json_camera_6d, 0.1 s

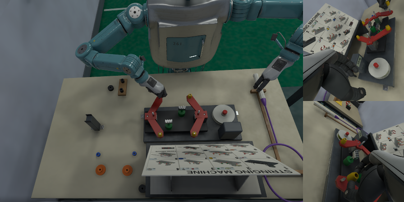R 27 -30 913, 8 46 88, 86 42 -30, 6, tips 18 32 106, 18 61 108, 6 45 63. L 477 -75 798, 9 47 88, 68 -67 29, 40, tips 15 -19 124, 24 -74 125, 6 -74 125. Base. Camera 972, -9 -47 -88
{"right": {"position": [0.027, -0.030, 0.913], "rotation": [0.504, -0.784, 0.361, 0.860, 0.416, -0.297], "gripper": 0.006, "thumb": [0.018, 0.032, 0.106], "index": [0.018, 0.061, 0.108], "middle": [0.006, 0.045, 0.063]}, "left": {"position": [0.477, -0.075, 0.798], "rotation": [-0.726, -0.573, 0.380, 0.682, -0.670, 0.292], "gripper": 0.040, "thumb": [0.015, -0.019, 0.124], "index": [0.024, -0.074, 0.125], "middle": [0.006, -0.074, 0.125]}, "base": [0.000, 0.000, 0.000]}

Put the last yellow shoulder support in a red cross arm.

{"right": {"position": [0.035, -0.030, 0.911], "rotation": [0.500, -0.787, 0.361, 0.861, 0.410, -0.300], "gripper": 0.000, "thumb": [0.018, 0.038, 0.104], "index": [0.019, 0.056, 0.106], "middle": [0.006, 0.045, 0.063]}, "left": {"position": [0.476, -0.076, 0.798], "rotation": [-0.726, -0.574, 0.379, 0.682, -0.670, 0.293], "gripper": 0.040, "thumb": [0.015, -0.019, 0.124], "index": [0.024, -0.074, 0.125], "middle": [0.006, -0.074, 0.126]}, "base": [0.000, 0.000, 0.000]}
